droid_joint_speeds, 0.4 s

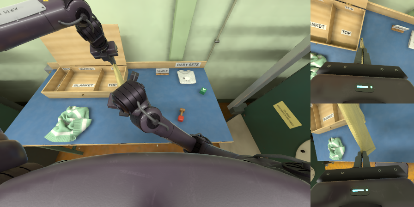R joints 24 -7 -61 123 17 -112 -127, 356 136 278, 38 34 -86, 1 -93 -36, 3. L joints 113 42 -107 86 -73 1 -36, 634 239 302, 39 0 -92, 15 -99 7, 4. Torso joints 768. Base. Head 0 57. Camera 125 2 665, 54 0 -84, 0 -100 0

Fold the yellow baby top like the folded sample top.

[0.01, -0.02, 0.01, 0.01, 0.00, 0.01, 0.01, 0.99, 0.03, 0.01, 0.01, -0.01, -0.03, -0.01, 0.01, 0.98, 0.000, 0.000, 0.000, 0.000, 0.00, 0.00]
